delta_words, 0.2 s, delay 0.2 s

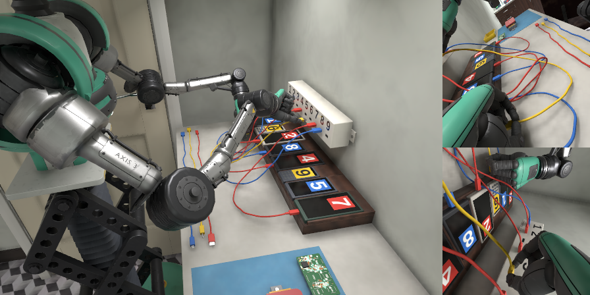R 201 400 791, 84 53 13, -15 0 99, 2, tips 15 35 124, 16 60 126, 7 45 63, -10 43 56, -22 41 51. L 41 539 950, -8 99 -12, -29 9 95, 0, tips 17 -38 106, 19 -53 108, 7 -43 69, -10 -41 62, -22 -40 56. Base. Camera 1418, -3 52 85, 100 6 0

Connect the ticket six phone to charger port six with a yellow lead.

R right 1 down 2 tipaway 0 close 2t501512496i502488496m500500499r500500500l500501499 L right 0 tipaway 0t501496499i500504498m500500498r500500499l501500499 B500500500
